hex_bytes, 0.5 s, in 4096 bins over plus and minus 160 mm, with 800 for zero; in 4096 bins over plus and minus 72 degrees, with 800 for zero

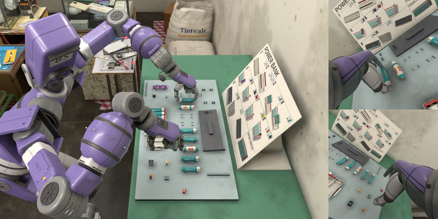R 2 749 632, 0 100 -1, 100 0 0, 51, tips 15 2 124, 15 92 126, 6 44 75, -10 41 66. L 88 879 1019, 0 100 0, -100 0 0, 39, tips 15 -11 125, 15 -86 126, 7 -44 71, -10 -40 64. Base. Camera 911, -1 68 73, 100 1 0

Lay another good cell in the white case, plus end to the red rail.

80080080080080080077A80080080080080080080080080080080080088B8816427EC7F19A1C048007EC7F57FE8167FF8007FE7C38007FF7C4800800800
